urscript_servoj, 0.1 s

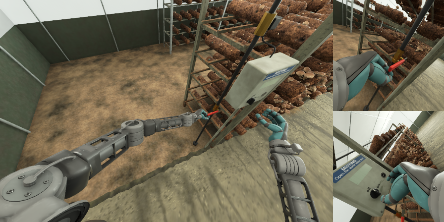R joints 40 30 -38 82 -151 10 -74, 748 -131 1045, 47 88 0, 88 -47 0, 50, tips 15 14 124, 21 79 125, 4 79 125, -12 80 122. L joints 51 16 -69 44 4 -11 126, 768 86 776, 41 -72 -56, -86 -50 1, 0, tips 15 -42 123, 22 -53 126, 4 -50 125, -12 -50 122. Torso joints 332. Base. Camera 217 46 1487, 46 37 -81, 62 -78 0
servoj([0.6932, 0.5312, -0.6712, 1.4233, -2.6299, 0.1681, -1.2982]) # right
rq_move(123) # right
set_thumb([0.015, 0.014, 0.124]) # right
set_index([0.021, 0.079, 0.125]) # right
set_middle([0.004, 0.079, 0.125]) # right
set_ring([-0.012, 0.080, 0.122]) # right
servoj([0.8884, 0.2729, -1.2001, 0.7764, 0.0629, -0.1972, 2.1918]) # left
rq_move(255) # left
set_thumb([0.015, -0.042, 0.123]) # left
set_index([0.022, -0.053, 0.126]) # left
set_middle([0.004, -0.050, 0.125]) # left
set_ring([-0.012, -0.050, 0.122]) # left
set_torso([0.332])
set_base([0.000, 0.000, 0.0000])

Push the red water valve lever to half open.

servoj([0.6937, 0.5327, -0.6737, 1.4205, -2.6286, 0.1641, -1.2985]) # right
rq_move(122) # right
set_index([0.021, 0.080, 0.126]) # right
set_middle([0.004, 0.080, 0.125]) # right
servoj([0.9597, 0.3337, -1.3166, 0.8800, 0.1849, -0.2665, 2.1948]) # left
set_thumb([0.015, -0.043, 0.123]) # left
set_index([0.022, -0.047, 0.125]) # left
set_middle([0.004, -0.048, 0.124]) # left
set_ring([-0.012, -0.047, 0.122]) # left
set_torso([0.333])
set_base([0.000, 0.000, -0.0004])
